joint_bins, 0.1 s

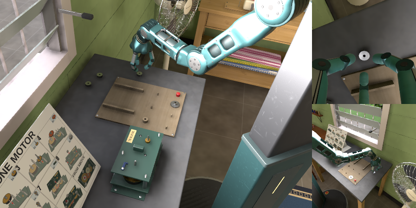R joints -21 27 69 -14 -58 -158, 580 177 53, 0 0 -100, -100 -5 0, 38, tips 0 -28 153, 24 14 153, -23 14 153. Torso joints 732. Base. Camera -434 617 892, 63 -34 -70, -40 -91 9

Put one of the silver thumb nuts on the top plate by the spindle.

128 129 124 128 132 128 66 128 128 128 128 128 128 128 128 128 128 128 128 128
